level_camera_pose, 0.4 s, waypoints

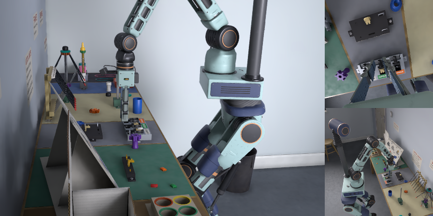R -129 508 1536, -1 100 0, -20 0 98, 27. Base. Camera 1322, 1 30 96, 100 -4 0
R468627634499600500480500598027 B500500500

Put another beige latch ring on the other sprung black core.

R440628628495600499480500598027
